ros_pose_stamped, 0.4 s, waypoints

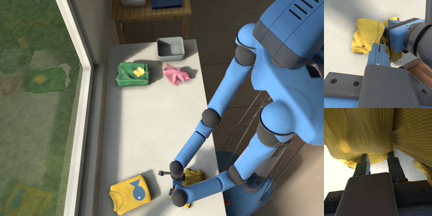R 452 173 20, 0 5 -100, 1 100 5, 36. L 455 260 148, 0 -42 -91, -35 -85 40, 2. Base. Camera 492 757 1676, 1 -56 -83, -100 5 -5
right_pose: {position: {x: 0.4524, y: 0.1733, z: 0.0199}, orientation: {x: -0.006, y: -1.000, z: -0.027, w: 0.001}}
right_gripper: {position: 0.0365}
left_pose: {position: {x: 0.4550, y: 0.2596, z: 0.1483}, orientation: {x: 0.961, y: -0.175, z: 0.036, w: 0.212}}
left_gripper: {position: 0.0021}
base: {forward: 0.0000, left: 0.0000, turn_left: 0.000}

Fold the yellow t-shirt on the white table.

right_pose: {position: {x: 0.4520, y: 0.1725, z: 0.0167}, orientation: {x: -0.006, y: -1.000, z: -0.028, w: 0.001}}
right_gripper: {position: 0.0265}
left_pose: {position: {x: 0.4548, y: 0.2596, z: 0.1478}, orientation: {x: 0.961, y: -0.175, z: 0.036, w: 0.213}}
left_gripper: {position: 0.0000}
